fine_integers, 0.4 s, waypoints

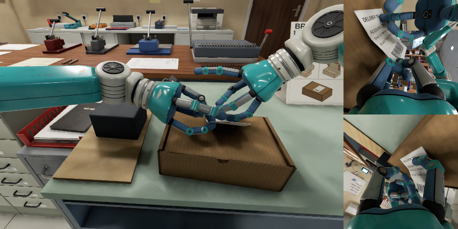R 512 14 857, -2 70 -71, -100 -3 0, 10, tips 0 -12 123, 39 0 123, 0 12 123, -95 0 108. L 438 26 867, 3 -97 -24, 66 -16 73, 0, tips 0 -6 118, -17 0 86, 0 -13 122, -53 0 123. Base. Head 17 33. Camera 162 26 1049, 80 24 -55, 29 -96 0
51177,1376,85737,-17945,17375,7397,983,0,-1168,12306,3945,0,12295,0,1156,12289,-9548,0,10834,43753,2625,86744,17122,6661,-4872,0,0,-567,11792,-1708,0,8593,0,-1302,12155,-5306,0,12312,0,0,0,2970,5812

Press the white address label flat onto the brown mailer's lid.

51211,1442,84479,-17958,17380,7410,976,0,-1240,12286,4137,0,12352,0,1102,12369,-9528,0,10851,43718,2654,86723,17129,6652,-4864,0,0,-2245,10281,-1663,0,8712,0,599,11006,-5313,0,12305,1,1,-1,2966,5814
